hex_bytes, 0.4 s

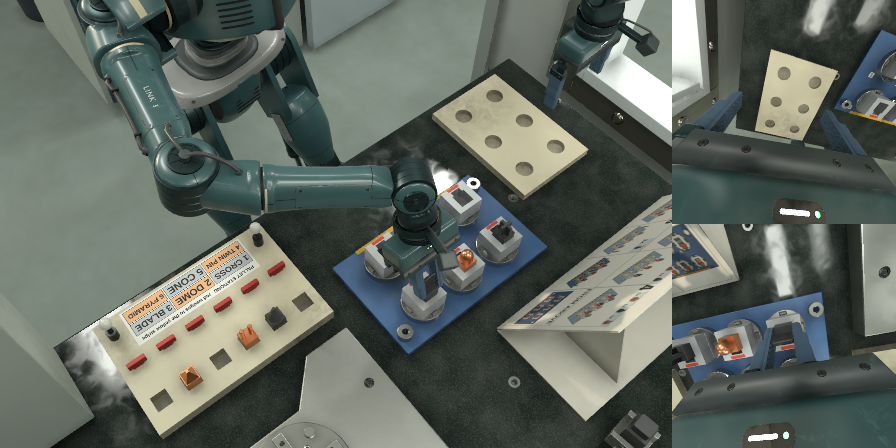R 121 991 509, 17 96 -23, -79 -1 -62, 24. L 385 901 845, 0 100 0, -76 0 -65, 110. Base. Camera 1085, -2 85 53, 100 2 0

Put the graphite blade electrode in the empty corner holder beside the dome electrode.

7E37FF868800800800FE9800800800800800800000800800800
